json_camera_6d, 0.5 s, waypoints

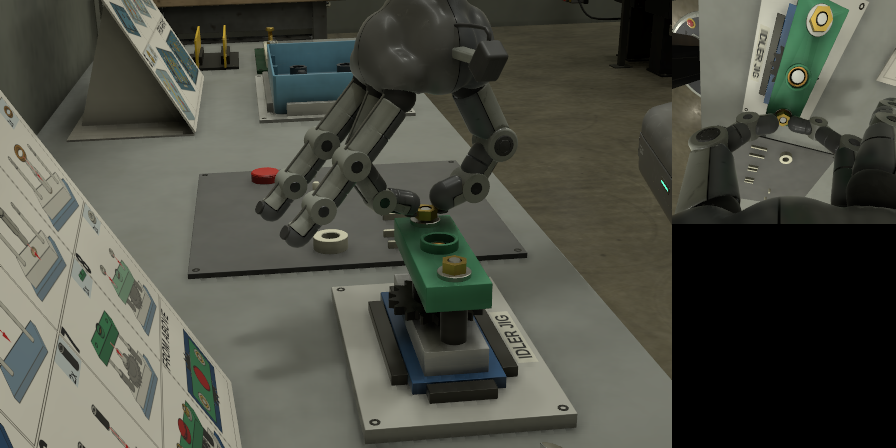R 73 -13 782, 2 94 35, -93 15 -33, 10, tips 0 -19 159, 30 121 160, 0 15 160, -30 123 159. Camera 1231, -2 -94 -35
{"arm": {"position": [0.073, -0.013, 0.782], "rotation": [0.360, 0.317, -0.878, -0.933, 0.146, -0.330], "gripper": 0.010, "thumb": [0.000, -0.019, 0.159], "index": [0.030, 0.121, 0.160], "middle": [0.000, 0.015, 0.160], "ring": [-0.030, 0.123, 0.159]}}

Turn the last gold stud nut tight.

{"arm": {"position": [0.073, -0.013, 0.783], "rotation": [-0.224, 0.345, -0.911, -0.974, -0.058, 0.217], "gripper": 0.000, "thumb": [0.000, -0.016, 0.157], "index": [0.030, 0.119, 0.162], "middle": [0.000, 0.010, 0.158], "ring": [-0.030, 0.118, 0.162]}}
